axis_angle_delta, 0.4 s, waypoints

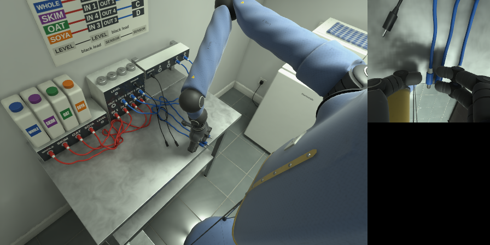R 459 -182 24, -4 -24 -97, 5 -97 24, 23, tips 0 -24 158, 15 22 160, -15 22 160. Base. Camera 243 391 898, 31 -55 -77, -80 -59 10

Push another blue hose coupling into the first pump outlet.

position: 0.0 1.8 -1.5; rotation: 0.82 -0.02 -0.57 10.5; gripper: 2.3; index: 0.0 0.0 0.0; middle: 0.0 0.0 0.0
base: 0.0 0.0 0.0
